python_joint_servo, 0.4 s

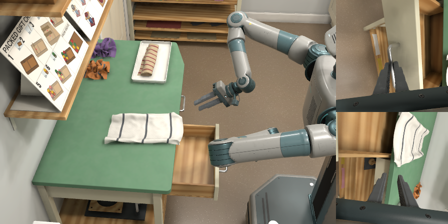R joints 95 40 -121 140 -163 88 24, 594 -182 856, 82 0 -57, 57 0 82, 31. L joints 80 6 -130 137 24 -107 52, 449 49 715, 70 1 -71, 71 1 70, 12. Torso joints 606. Base. Camera 587 1282 2195, 8 -72 -69, -100 -9 -2
right.servo_j([1.656, 0.699, -2.110, 2.445, -2.845, 1.537, 0.413])
right.gripper.move(0.031)
left.servo_j([1.401, 0.113, -2.276, 2.390, 0.420, -1.872, 0.905])
left.gripper.move(0.012)
torso.move(0.606)
base.move(0.000, 0.000, 0.000)

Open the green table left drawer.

right.servo_j([1.656, 0.699, -2.111, 2.446, -2.846, 1.537, 0.413])
left.servo_j([1.382, 0.096, -2.276, 2.415, 0.418, -1.915, 0.920])
left.gripper.move(0.007)
